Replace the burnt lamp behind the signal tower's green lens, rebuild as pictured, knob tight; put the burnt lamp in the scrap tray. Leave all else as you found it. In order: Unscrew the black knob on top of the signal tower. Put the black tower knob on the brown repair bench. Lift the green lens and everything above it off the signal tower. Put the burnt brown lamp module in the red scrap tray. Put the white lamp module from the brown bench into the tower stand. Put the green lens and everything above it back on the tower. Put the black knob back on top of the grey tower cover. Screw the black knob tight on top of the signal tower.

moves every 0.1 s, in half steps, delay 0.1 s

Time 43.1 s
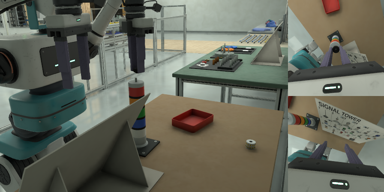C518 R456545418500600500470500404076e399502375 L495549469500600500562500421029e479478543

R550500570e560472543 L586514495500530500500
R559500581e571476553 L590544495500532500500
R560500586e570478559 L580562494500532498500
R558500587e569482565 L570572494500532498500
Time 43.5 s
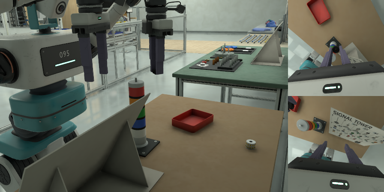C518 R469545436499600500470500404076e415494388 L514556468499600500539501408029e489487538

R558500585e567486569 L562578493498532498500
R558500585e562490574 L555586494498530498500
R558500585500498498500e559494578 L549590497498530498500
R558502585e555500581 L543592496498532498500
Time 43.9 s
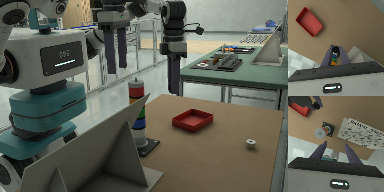C518 R482545455499600500471499404076e429492405 L527574467499600501516501401029e497498535

R557510579e549506578 L539592496498532500500
R542536559e537516552 L535594497500532500500
R527562536 L531596496500532498500
R512586516 L523598495498530498500
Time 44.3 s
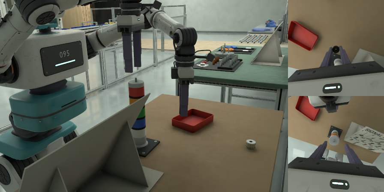C518 R491552469499600500471499404076e438495417 L535596466499600501491501400029e503511531

R503598505 L518596499498530500500
R500602500 L514590500498528500500
R500600498 L508578499500522498500
R500584498 L504556499500514498500
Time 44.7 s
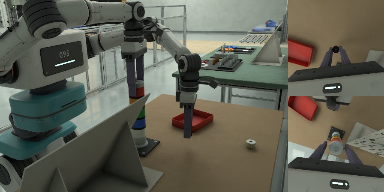C518 R492575470500600500471500404076e443504413 L538616466499600500471500404029e506523529

R500564500 L500536498500508500500e506532501
R500546500 L500526500
R500534502 L502522502498500500527
R498518500 L500512500
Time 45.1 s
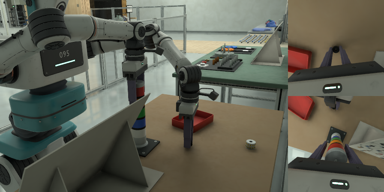C518 R492585470500600500471500404076e444509412 L538622466500600500467500406029e507528529

L500504500500500500500
hold
hold
hold
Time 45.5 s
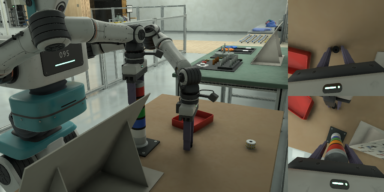C518 R492587470500600500471500404076e445510412 L538623466500600500467500406056e507528529

hold
hold
R500500500500500500490
R500500500500500500468
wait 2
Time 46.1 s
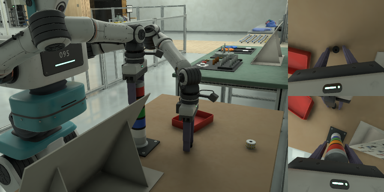C518 R492586470500600500471500404073e445509412 L538623466500600500467500406056e507528529

hold
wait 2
R500492500
R500480500
R502460500
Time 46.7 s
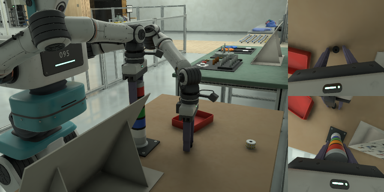C518 R492585470500600500471500404055e444509412 L538623466500600500467500406056e507528529

R500446500
R500442500
R500444500
R500456500
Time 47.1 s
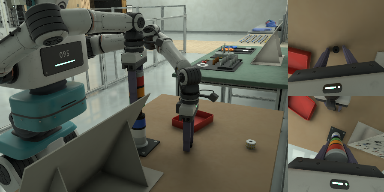C518 R492574470500600500471500404055e442504413 L538623466500600500467500406056e507528529

R500472500
hold
R500496502
hold
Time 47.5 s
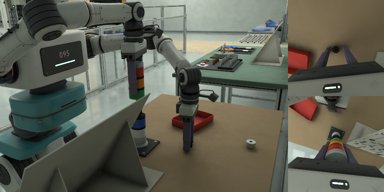C518 R492569470500600500471500404055e442503413 L538623466500600500467500406056e507528529

hold
R500486500 L500484500
R500472500 L497466504500502498504
R500452500 L491450519497512493500
R500438500 L485446536496524489500
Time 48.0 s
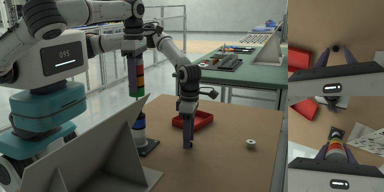C518 R492566470500600500471500404055e441502414 L538619466500600500466500406056e507526530

R500430500 L477448547494530487500
R496432497e487470516 L468452550492532487500
R489438492e483470508 L463456547492534489500
R478448483e479476493 L457458544492534489500
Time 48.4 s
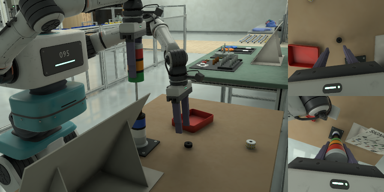C518 R491550469500600500471500404055e438495417 L532606477511599492445500417060e505512552

R461468464e469484463 L452458539490532488500
R445486451e459488437 L446456534490532488500
R434496444 L443458528489532490500
R432498441 L440460523489534492500
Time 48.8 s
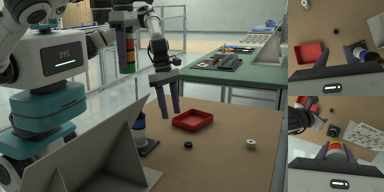C518 R482544461501600500471500404055e429492405 L521597485517597480425500434060e499508572

R434500444 L437460517489534492500
R439500448 L434460508487532492500e471502558
R455500461 L429462500487532494500e473502548
R471500476 L428464491486532496500
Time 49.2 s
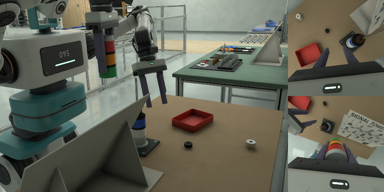C518 R468544449501600500471500404055e419494392 L506588488517593466411500455060e493509585

R487500490 L430468480486532496500
L436474468486532496500
L456492459488524498500
L479512450492514501500
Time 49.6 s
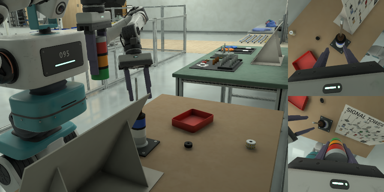C518 R465544447500600500471500404055e418494391 L492581483512588453403501477060e492510587

R500500498 L498522447e524484445
L505524450500502500500
L506522458
L505518468498500500500
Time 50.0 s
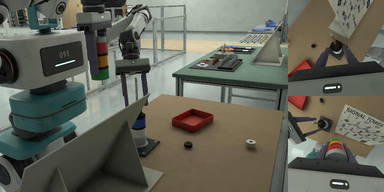C518 R465545447500600500471500404055e418494391 L491586472509587452402500481060e498507575

L505510482
hold
hold
hold
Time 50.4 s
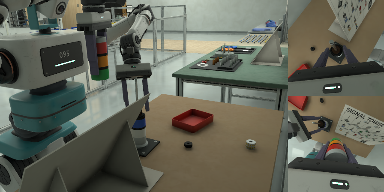C518 R465545447500600500471500404055e418494391 L492588468509587451402500481060e499507572

hold
L498500502500500500486
L498502502500502500467
hold
hold
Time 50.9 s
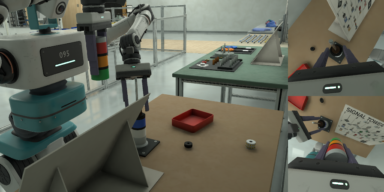C518 R465545447500600500471500404055e418494391 L492588469509587451402500482060e499508573

hold
hold
hold
hold
L500500500500500500496
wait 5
L500482500
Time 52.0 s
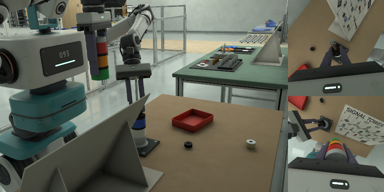C518 R465545447500600500471500404055e418494391 L492588469509587451402500482030e499508573

L500462500
L500440500
L500422500e480474513
L502414500e478470511
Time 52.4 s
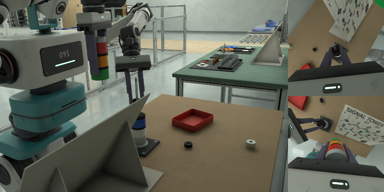C518 R465545447500600500471500404055e418494391 L492576469509586451402500482030e496504575

L500414500
L500414500
L502414500
L509418505500498500500
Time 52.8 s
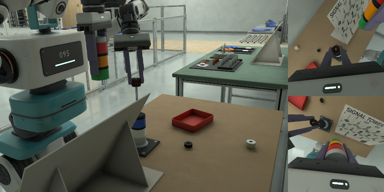C518 R465545447500600500471500404055e418494391 L492556469509587451402500482030e492499577

L520430515500494500500
L547464537500490500500e487506530
L571500555500486500500e491526547
L580530562500484500500e496542552
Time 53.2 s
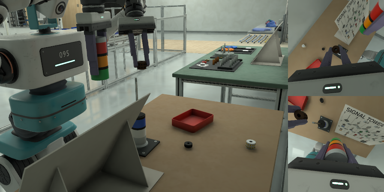C518 R465545447500600500471500404055e418494391 L499547475512586451403500477030e490499580

L578546562500484500500e495544548
L574554558502484500500
L571558555502484498500
L567564554500482498500
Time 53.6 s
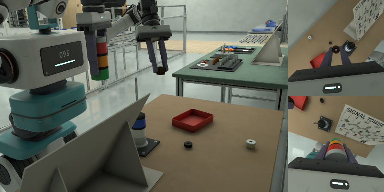C518 R465545447500600500471500404055e418494391 L518559489517587453407499464030e489511593

L565568552500484498500
L563572550500484500500
L560576547500484500500
L558578547500484498500
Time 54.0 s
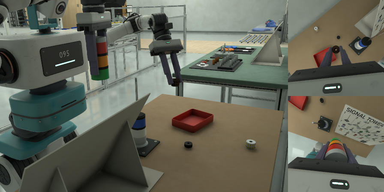C518 R465545447500600500471500404055e418494391 L532575501523587456412499453030e487521600

L556580545500484498500e494524513
L552582542502484500500e499526510
L551582540500484500500e501536508
L545588537500484500500e504530503
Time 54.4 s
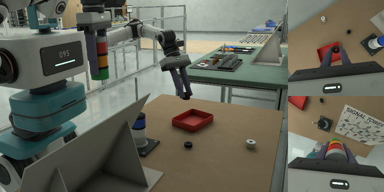C518 R465544447500600500471500404055e418494391 L543591509527587459417499444030e487526602

L538584532500484498500e504526501
L525564522500488498500e504520499
L514542512500492498500e504518499
L507518505e502506498
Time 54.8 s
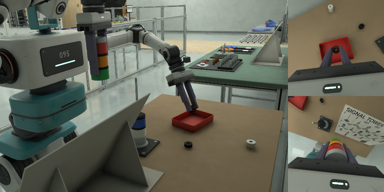C518 R465544447500600500471500404055e418494391 L551608515532587462424500435030e488533602

hold
L500498500
hold
L500502500
L500510500
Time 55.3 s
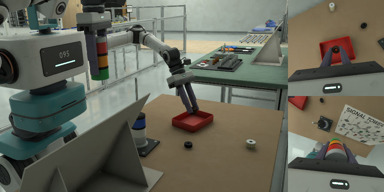C518 R465545447500600500471500404055e418494391 L551609515533587462424500435030e488533602

L500522500
L500536500
L498544500
L500534500
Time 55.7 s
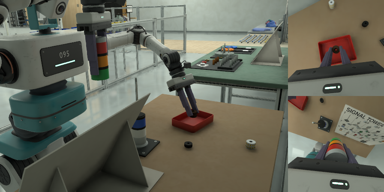C518 R465545447500600500471500404055e418494391 L551615515533587462424500435030e489534600

L500522500
L500516500
L500512500500500500518
hold
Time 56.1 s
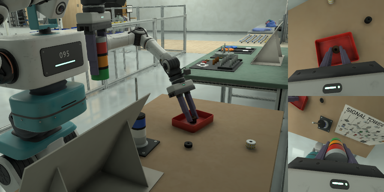C518 R465545447500600500471500404055e418494391 L551620515533587462424500435030e490535599

hold
hold
hold
hold
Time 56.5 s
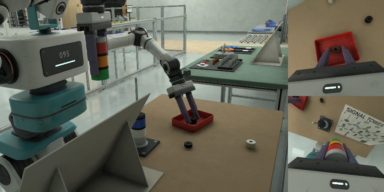C518 R465545447500600500471500404055e418494391 L551620515533587462424500435048e490535599

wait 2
L500484500
L500466498500500500516
L508450489498498500500
L520442477496496497500
L540454451495492495500
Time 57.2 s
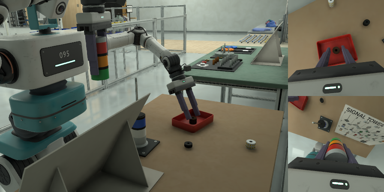C518 R465545447500600500471500404055e418494391 L552612514533586462425500434048e490533600

L556472425493490493500e545478440
L563488414493488493500e552482425
L565494415491488491500e549490418
L565498415491488491500
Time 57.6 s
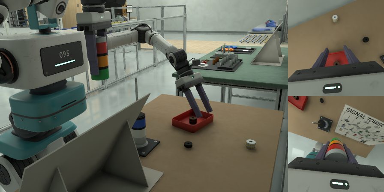C518 R465545447500600500471500404055e418494391 L564607497540582460430500428064e501530584

L567500417492488489500
L567504415492488489500
L567510417492488489500
L564514421492488489500
